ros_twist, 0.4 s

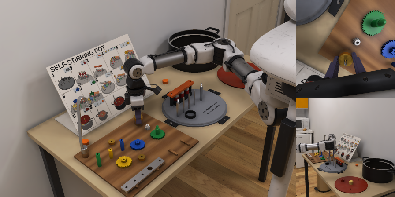R 708 215 40, 0 0 -100, -84 54 0, 35. Base. Camera -193 831 835, 67 -50 -54, -63 -78 -6

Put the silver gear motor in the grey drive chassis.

twist: {linear: {x: -0.081, y: -0.075, z: 0.071}, angular: {x: 0.00, y: 0.00, z: 0.00}}
gripper: {position: 0.026}
cmd_vel: {linear: {x: 0.000, y: 0.000}, angular: {z: 0.000}}
